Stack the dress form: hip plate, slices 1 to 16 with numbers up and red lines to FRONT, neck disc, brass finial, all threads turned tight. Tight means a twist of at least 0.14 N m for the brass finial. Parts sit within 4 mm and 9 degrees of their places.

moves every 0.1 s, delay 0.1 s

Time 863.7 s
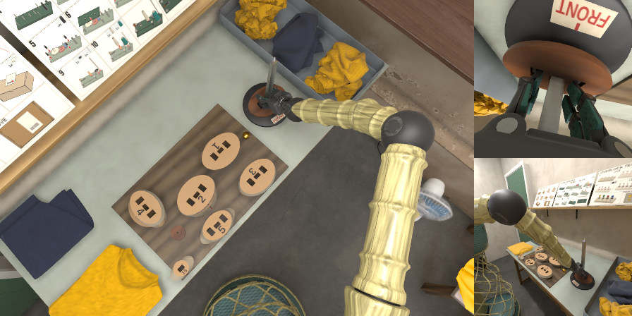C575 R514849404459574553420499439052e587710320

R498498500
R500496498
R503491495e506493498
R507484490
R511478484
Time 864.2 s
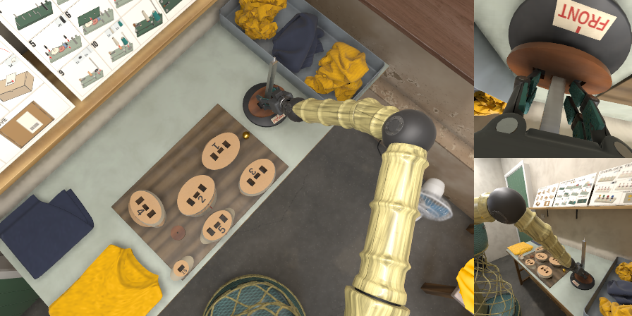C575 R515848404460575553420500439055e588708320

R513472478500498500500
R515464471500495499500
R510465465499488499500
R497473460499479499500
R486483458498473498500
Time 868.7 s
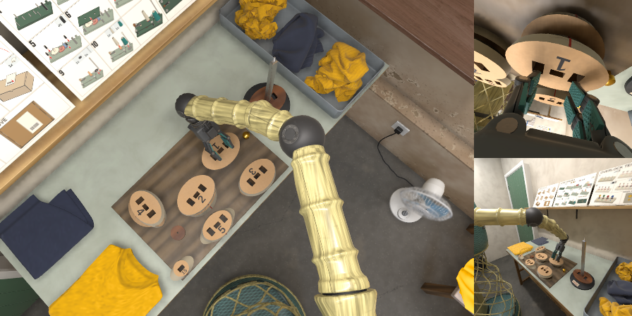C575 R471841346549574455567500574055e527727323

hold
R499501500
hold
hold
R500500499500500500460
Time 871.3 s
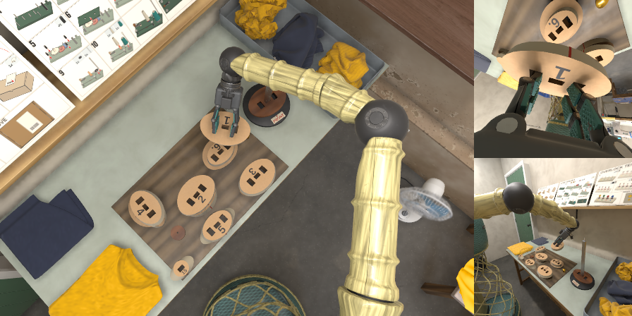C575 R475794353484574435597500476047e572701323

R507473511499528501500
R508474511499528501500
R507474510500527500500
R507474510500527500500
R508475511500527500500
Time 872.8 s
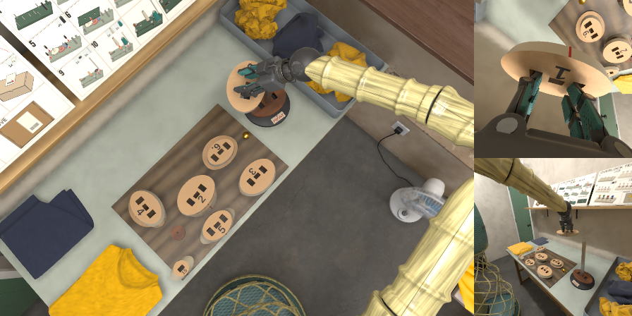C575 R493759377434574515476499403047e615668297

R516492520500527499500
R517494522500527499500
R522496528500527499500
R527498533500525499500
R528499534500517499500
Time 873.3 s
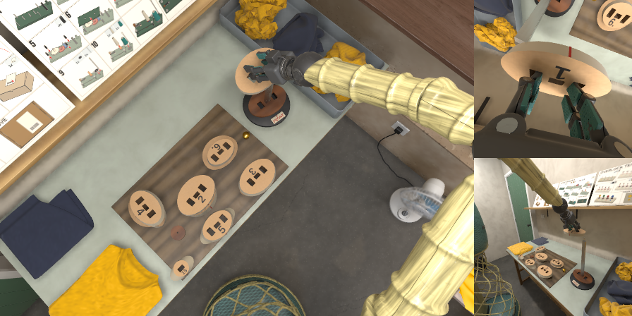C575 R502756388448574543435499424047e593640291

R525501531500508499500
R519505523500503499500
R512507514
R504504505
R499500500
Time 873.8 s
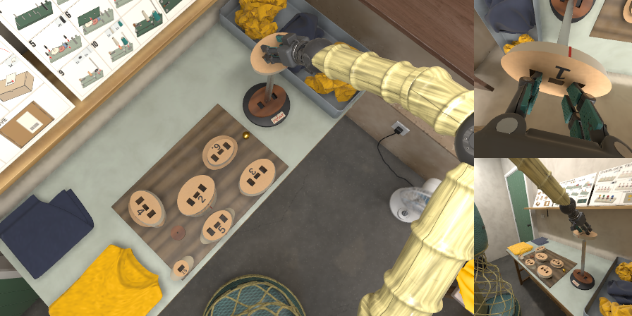C575 R515757404459574553420499439047e588640293

hold
hold
R500507500
R500514501
R499516501
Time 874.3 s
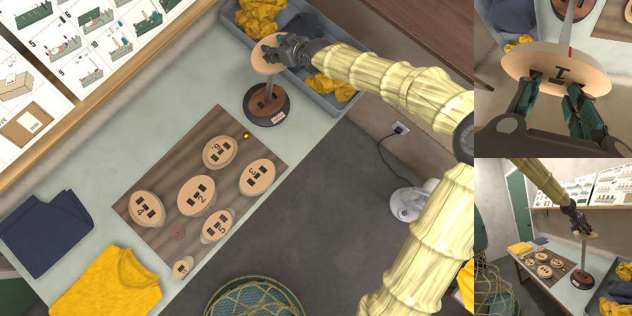C575 R515759404460575553420500439047e588640294

R499515500
R498513499
R498511499
R499514499
R500520499
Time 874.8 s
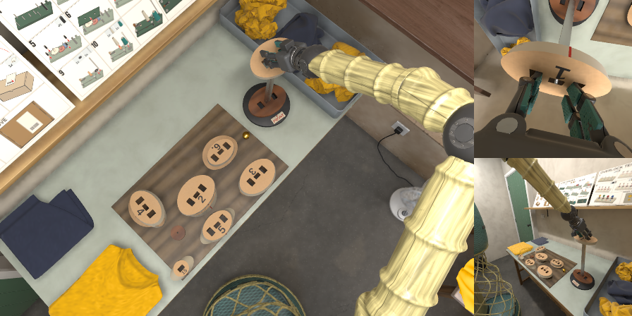C575 R515767405459575553420500439047e586645297

R500530499
R500540499
R499547500
R499550500
R500551499
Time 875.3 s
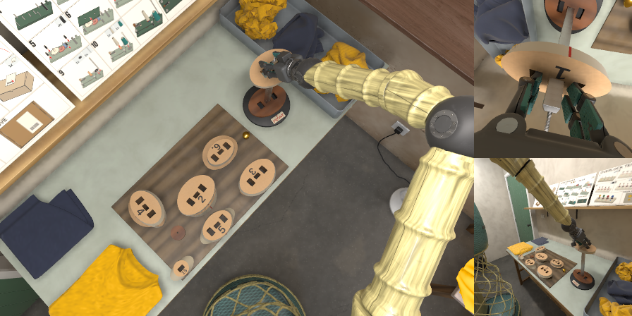C575 R514785405459575553421500439047e584655305

R500551499
R500551499
R499551499
R500551499
R499551499
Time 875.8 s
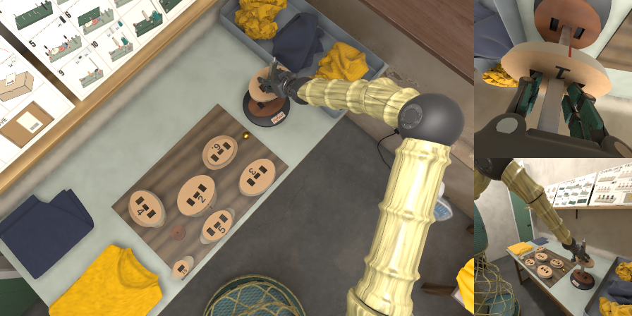C575 R514814404459575553421500439047e581675315

R500549499
R500545499501501500500
R500536499
R499527499
R499517499
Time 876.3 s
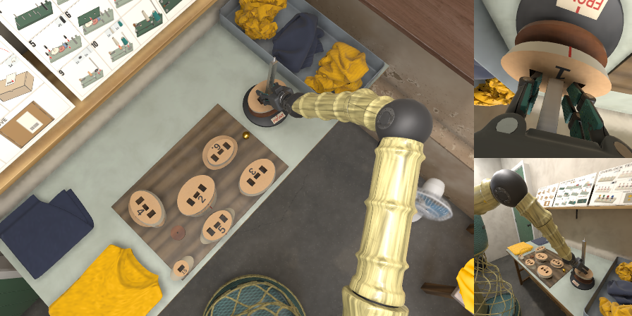C575 R514840404460574553420500440047e578696321

R500510499
R500504499
hold
R500501499
hold
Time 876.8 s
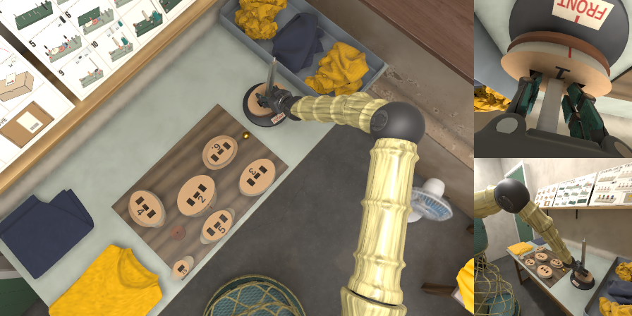C575 R514845404460574553420500440047e577701322

R500501499500500500510
R501501499500500500508
hold
hold
R499498499
R501494496
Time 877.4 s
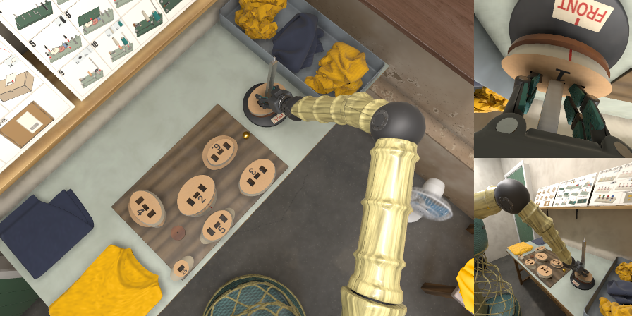C575 R515846404460575553420500440055e578701322

R505488492
R509482487
R512476481
R516467476
R516462470499499499500
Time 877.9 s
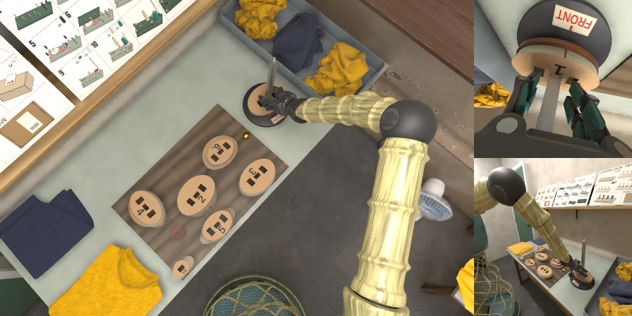C575 R519838399460574553420500440055e581692319

R497470464497499498500
R474482460496499497500
R459492458494499495500
R454498456493499494500
R454499453492499494500
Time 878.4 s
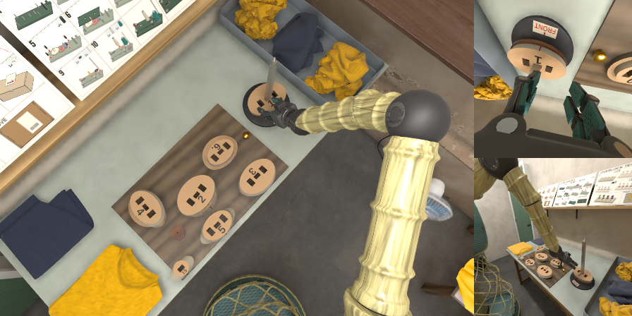C575 R516825382461578550421500439055e570670315

R456500451493499495500
R457500452494497496500
R456501452496494497500
R455500452499493498500
R456499452501492501500
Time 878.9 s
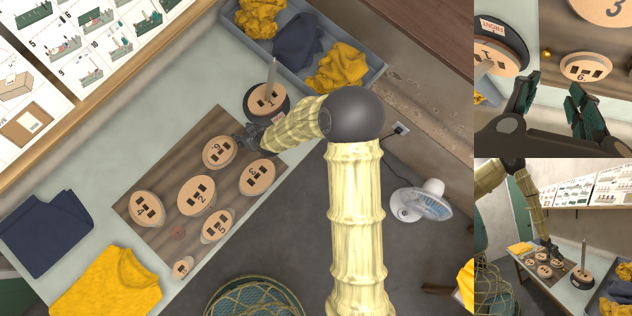C575 R491825354467586539424500435055e536659310

R457498452502492503500
R459499453504492505500
R458499453505492506500e465505492
R457499452506492507500
R457499452505494507500
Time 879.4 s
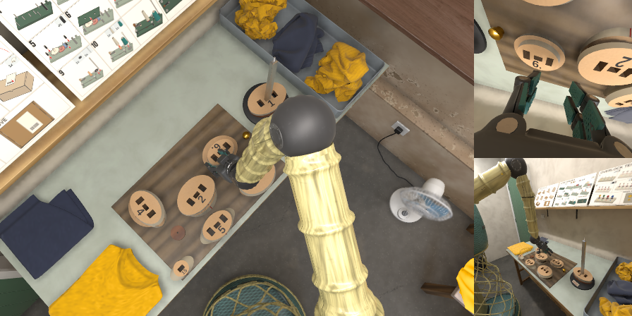C575 R468824328457582538434500425055e514658305

R459501454504496506500
R467510463503498504500
R477521473502500503500
R487523485
R495519493
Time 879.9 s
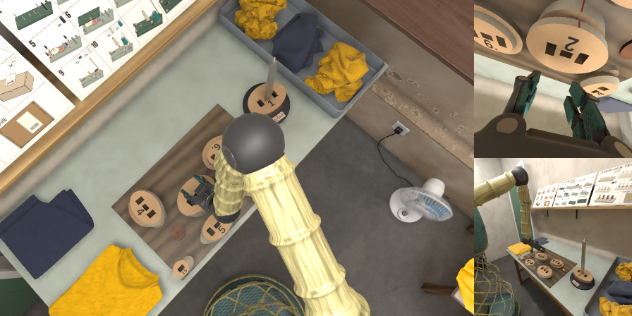C575 R449828306448575541439501421055e493667300

R499510498
R500503499500499500500
hold
hold
R501508501
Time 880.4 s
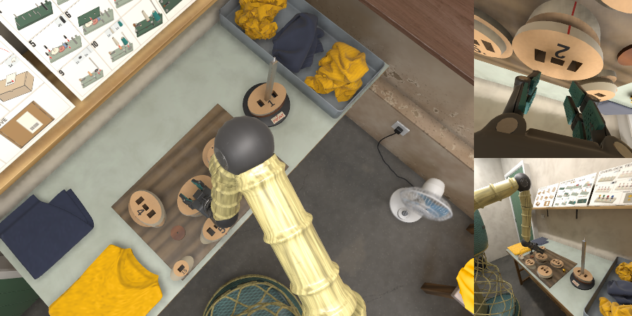C575 R447833304447574541439500421055e490672301

R503515502
R504519502
R502519502
R501516501
R501511500
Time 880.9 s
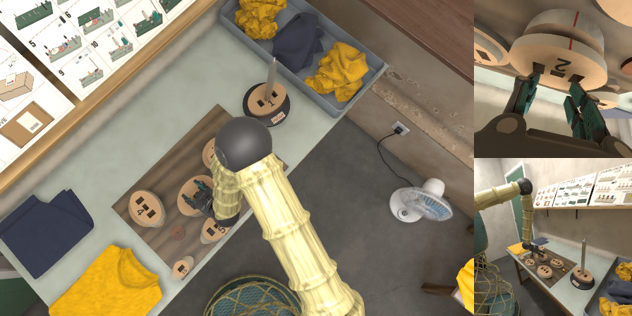C575 R448841305447574541439500420055e490680304

R501506499
hold
R499500500
hold
hold
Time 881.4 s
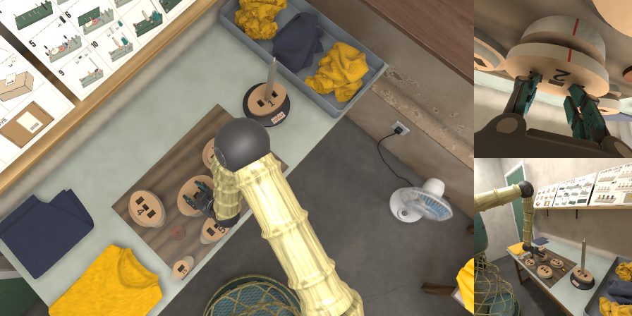C575 R448844305447574541439500421055e489684304

hold
R500499500500500500460
R500499500500500500460
R500500500500500500460
R500500500500500500490
R500496500500500500490
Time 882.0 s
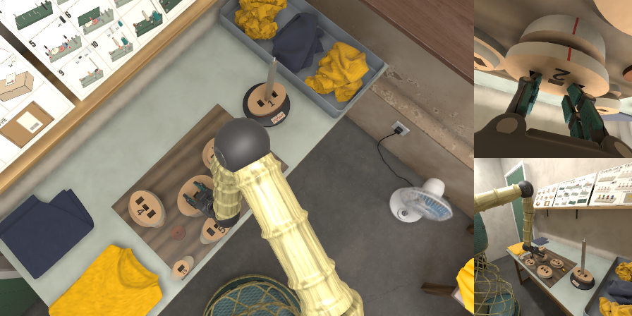C575 R448844305447574541439500421047e489683304

R500489500500500500490
R499479499
R500469499
R501457501
R503446505500501500500
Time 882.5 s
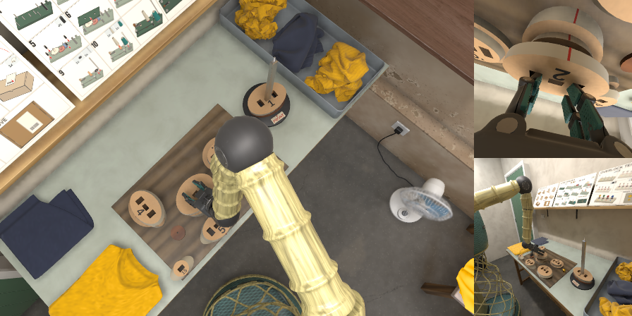C575 R448836305447574541439500421047e491675302

R508442512500502500500
R514443520500502500500
R520447529500503500500
R525453537500504500500
R528457541500504500500
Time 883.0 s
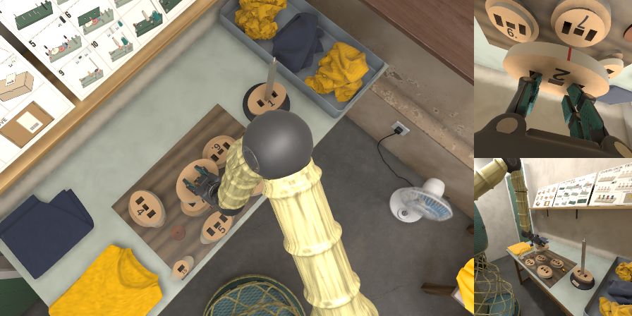C575 R454806314449574543436500423047e506645293

R528459543500504500500
R529460543500504500500
R529460542500504500500
R530460543500504500500
R530460543500505499500
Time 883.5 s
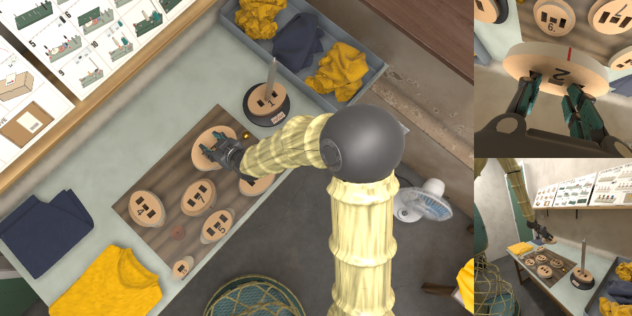C575 R469784337452574546431500428047e535628288

R530461543500505500500
R530463544501504500500
R531468546501504500500
R532473548500504500500
R534478550500504500500
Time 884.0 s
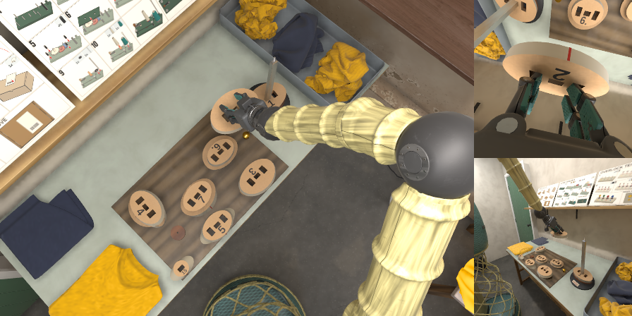C575 R486764361456574550425500434047e559621283

R536484551501504499500
R535489552501504500500
R534494551500503500500
R534498547500503500500
R529499541501502500500
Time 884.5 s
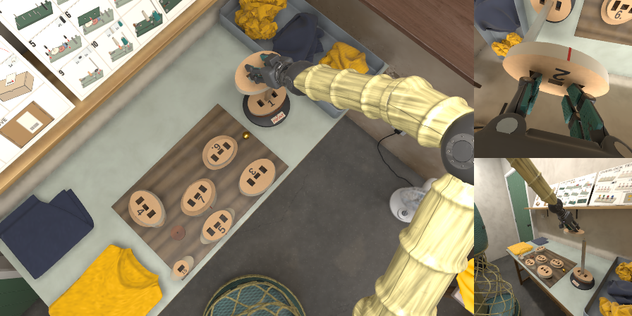C575 R505756389459575552421499438047e578630288

R520501530
R512504517
R506503508
hold
R499499500
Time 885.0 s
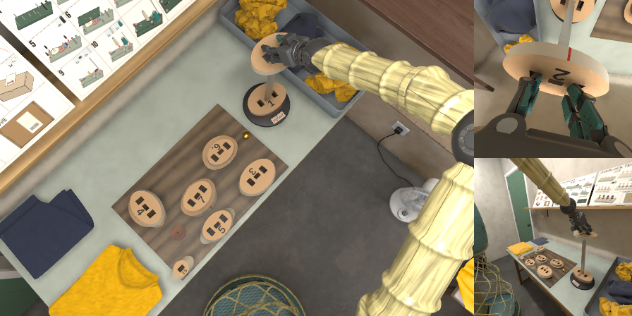C575 R515758404459575553420500440047e587639293

hold
hold
R499500499
hold
R498499498
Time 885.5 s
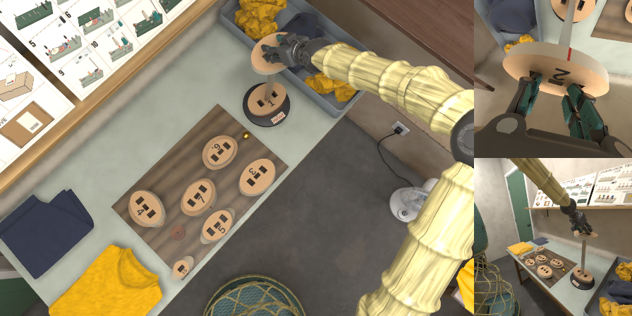C575 R515758404460574553420500440047e586639293

hold
hold
hold
R500506499
R500513499
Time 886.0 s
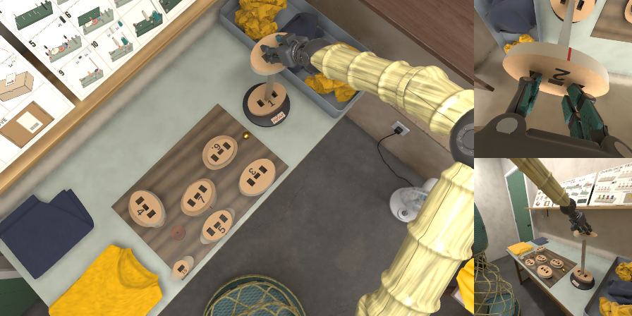C575 R515758404460574553420500440047e586639293

R500516500
R500516500
R500513499
R500510499
R499512498
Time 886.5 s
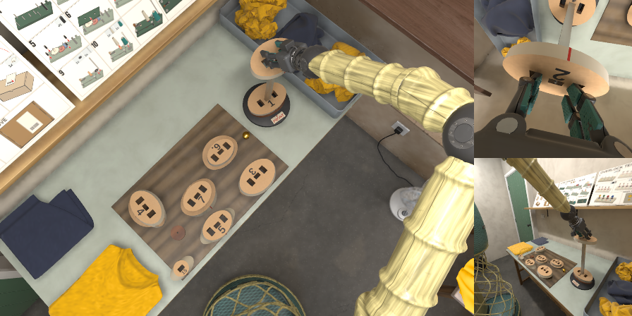C575 R515766404460574553420500440047e586643296

R499518499
R499527500
R499535500
R499543499
R499547499
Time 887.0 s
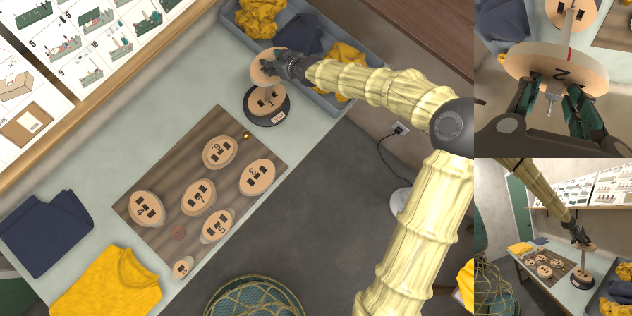C575 R515781404460575553420500440047e585650302

R499550499
R499550499
R499550499
R499549499
R499549499
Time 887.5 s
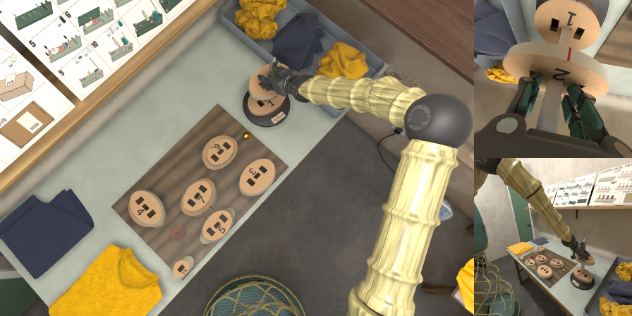C575 R515808404460575553420500439047e583669312

R499549499
R500547499
R500542499
R499534499
R499525499
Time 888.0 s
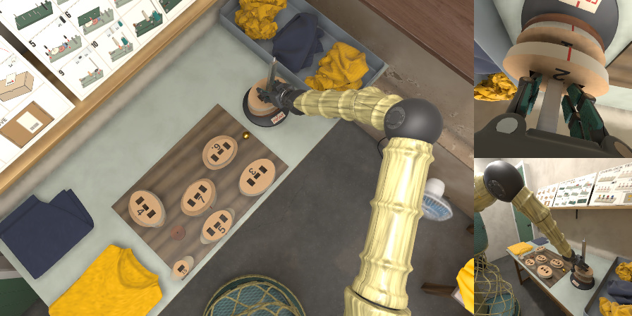C575 R514834404459575553420500439047e581690319

R500515499
R500509499
R499504499
hold
hold
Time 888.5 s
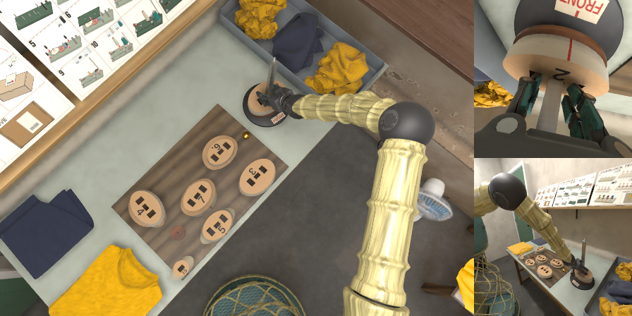C575 R514840404459574553420500439047e581698320

R499501499500500499510
R499501499500500499508
hold
hold
R502496497
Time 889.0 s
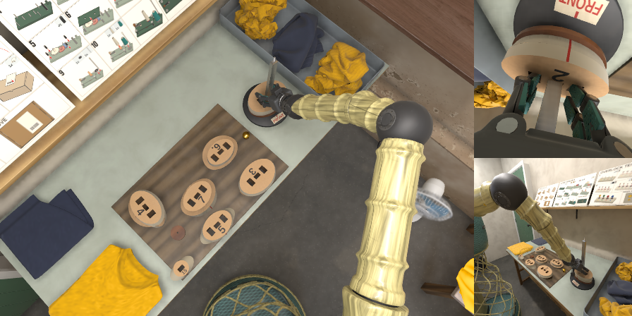C575 R514841404460575553421500439055e580698321

R504491494
R508485489
R511478484
R512472478500503501500
R513468470500509501500e490453490
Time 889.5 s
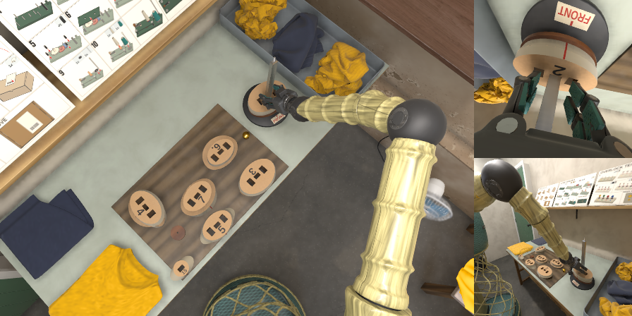C575 R519833398460574554420500440055e583690318

R509473468499516500500e465449492
R504482472499523499500e441456496
R500491476499527499500e427467498
R498496478500529499500e420476497
R497499477500530500500e417484495
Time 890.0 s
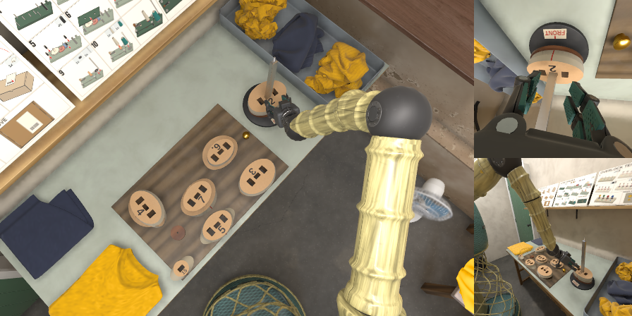C575 R522822383482575564404499474055e564667315

R495501476500530500500e418490492
R492501476499531499500e420494488
R491502476499531499500e422498485
R491501476500530499500e427500482
R493502476499529499500
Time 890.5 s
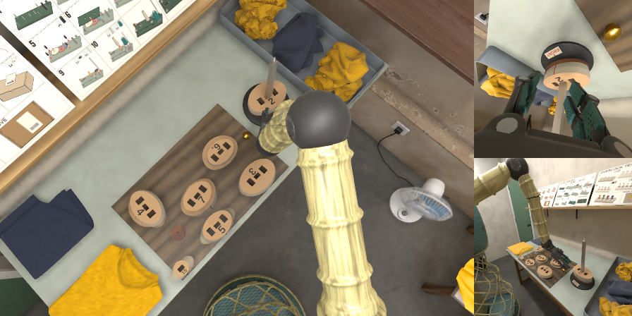C575 R520822371519574564404499530055e524662310

R493502476499529500500e451503484
R493501476500530500500e478504494
R493501475499531499500e496506502
R494502475499531500500e503508505
R493502475499530500500e505509506
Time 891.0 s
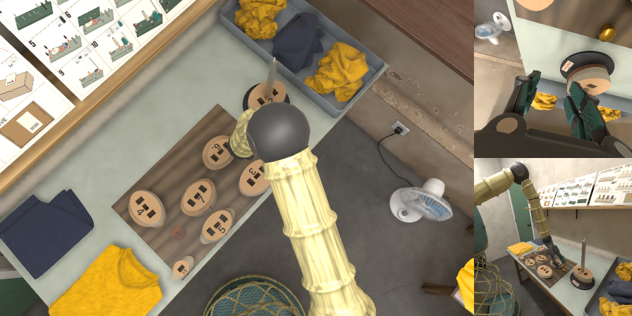C575 R517822358550574544434500575055e506663304

R493502475499530500500e507510507
R492501475499530500500e509510508
R493502475499530500500e510511509
R493502475499531500500e511511509
R493501476499531500500
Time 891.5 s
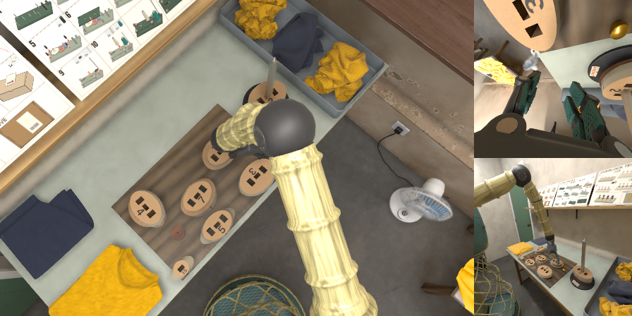C575 R514823345566574510485500599055e510668308

R492501476500530500500
R492502475500530501500
R492502474499530501500
R491502475499530500500e517509508
R491506475499529500500e515511508
